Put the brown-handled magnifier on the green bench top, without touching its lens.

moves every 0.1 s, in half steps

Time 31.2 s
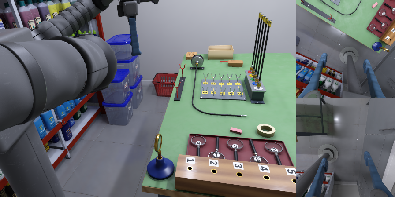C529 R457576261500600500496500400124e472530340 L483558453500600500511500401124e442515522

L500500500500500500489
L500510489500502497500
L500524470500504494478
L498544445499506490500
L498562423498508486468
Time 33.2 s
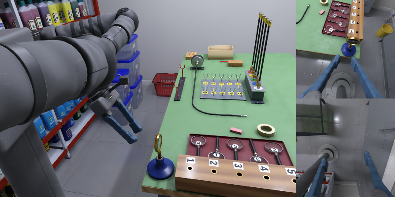C529 R457576261500600500496500400124e472530340 L481611387555582484474499403037e476535473

L525536471495514477500e502474455
L519522485496508484500e500476473
hold
L504504499500502497500
hold
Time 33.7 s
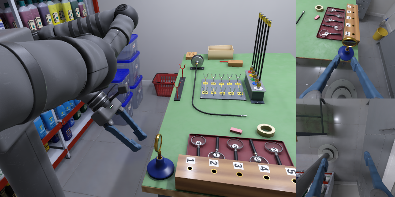C529 R457576261500600500496500400124e472530340 L484614384561577480469500405037e476531466

hold
hold
L516512494
L530524486
L545536481e505520490
L550538478
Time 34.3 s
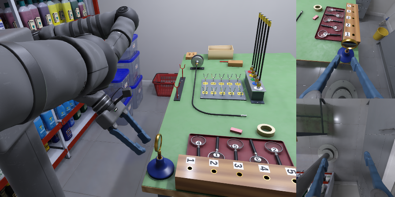C529 R457576261500600500496500400124e472530340 L488618382561577480469500405037e477533466

L549534479
L545526484
L533518489
L523510492
L514506495
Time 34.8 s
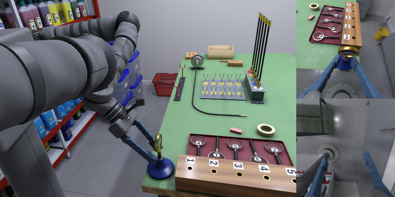C529 R457576261500600500496500400124e472530340 L497623379561577480469500405037e477537464

hold
hold
L500500500500500500463
hold
hold
hold
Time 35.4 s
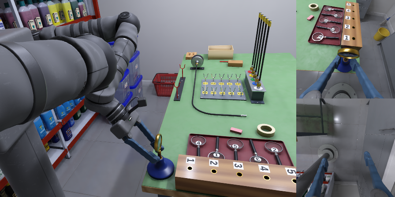C529 R457576261500600500496500400124e472530340 L498623378561577480469500405022e477537464

hold
hold
hold
hold
L500484500
L500466500
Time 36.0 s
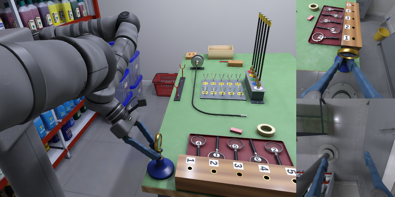C529 R457576261500600500496500400124e472530340 L498622378561577480469500405009e477537464

L500442500
L499428501499500501500
L499420501497496508500
L500420503495490515500
L500436503492484527500
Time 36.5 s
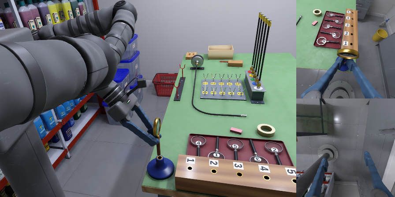C529 R457576261500600500496500400124e472530340 L497607379558579481472497404009e475528468

L501454507490478534500
L502474514488476541500
L505486520487476542500e498528545
L505494526487476542500e498536548
L509498530487476542500
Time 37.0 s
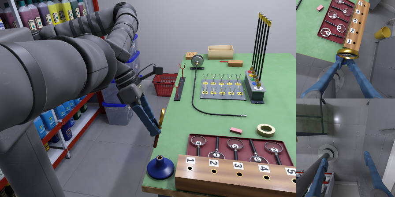C529 R457576261500600500496500400124e472530340 L498603382536591481492483402009e474530476

L510500534488476541500
L510504537488476541500
L511510539487474542500
L511516542487474542500
L512524543487474542500
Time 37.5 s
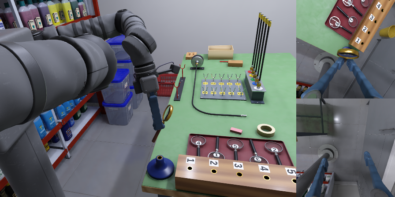C529 R457576261500600500496500400124e472530340 L500604390512597477516475404009e473537485

L514528544488476541500
L514534544488476541500
L515538543488476541500
L515542543487474542500
L514544542487474542500
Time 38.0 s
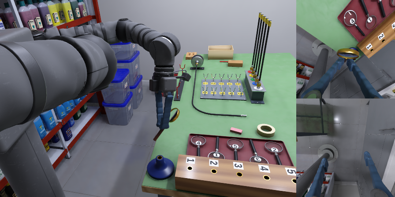C529 R457576261500600500496500400124e472530340 L503612399488594468540476412009e471547492

L514546539487474542500
L514546536487476539500
L511546533488476541500
L511544530488476541500
L510542526488474541500
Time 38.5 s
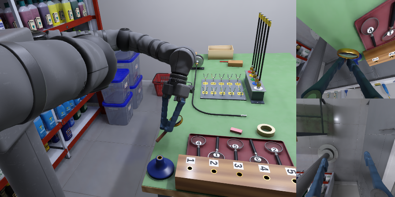C529 R457576261500600500496500400124e472530340 L506621406468584456561483423009e469557495

L508538520488474541500
L507534513488474541500
L505528509487476539500
L504522504489478535500
L501514501490482528500
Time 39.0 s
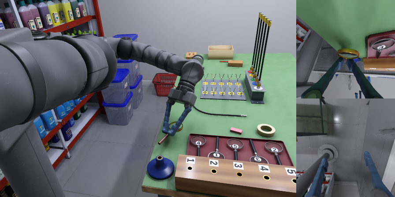C529 R457576261500600500496500400124e472530340 L507627409455568443576496436009e468566492

L503508500495488518500
hold
hold
hold
hold
L500514500
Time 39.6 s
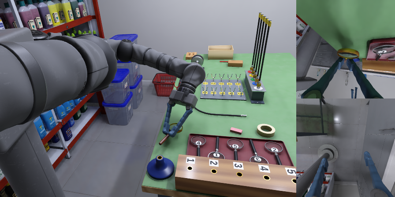C529 R457576261500600500496500400124e472530340 L507628409453565440579500439009e468569491

L500528500
L499538501
L499536499
L500528500500500500500
L500520500
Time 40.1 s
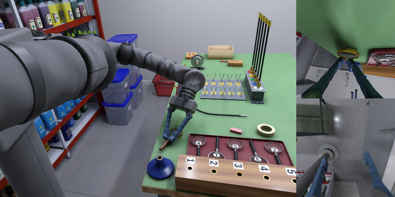C529 R457576261500600500496500400124e472530340 L507634409453564440579500438009e468572490

hold
hold
hold
L500500500500500500525
hold
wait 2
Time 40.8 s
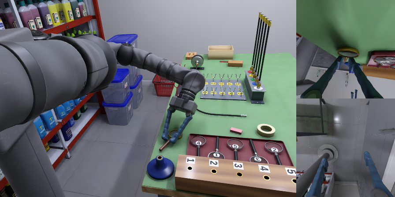C529 R457576261500600500496500400124e472530340 L507635409453564440579500438030e468572489

L501504499
hold
L501500499
L501484499
L500462500
L505428506
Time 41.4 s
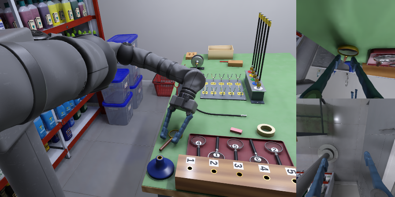C529 R457576261500600500496500400124e472530340 L507633409453564440579500438034e468571490

L512402516
L523384528
L528384537
L530398538
L525422534
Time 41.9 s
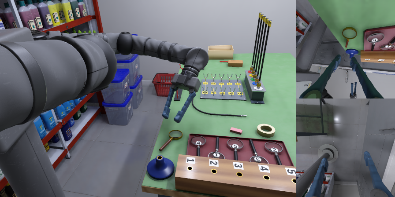C529 R457576261500600500496500400124e472530340 L511612414453565440579500439034e469560494

L516452521
hold
L503492503
hold
hold
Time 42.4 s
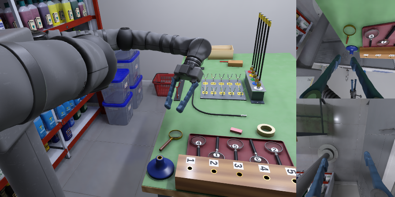C529 R457576261500600500496500400124e472530340 L513605417453564440579500439034e470556494

hold
hold
hold
hold
hold
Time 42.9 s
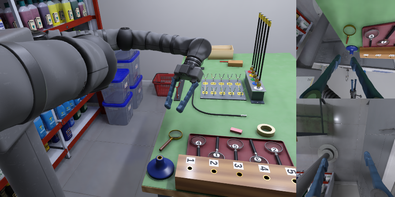C529 R457576261500600500496500400124e472530340 L513605417453564440579500438034e470556493

hold
hold
hold
hold
hold
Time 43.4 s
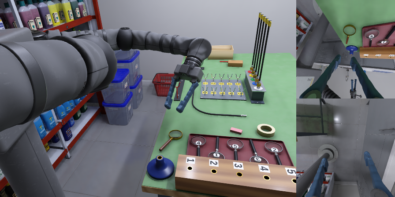C529 R457576261500600500496500400124e472530340 L513605417453564440579500438034e470556493

done
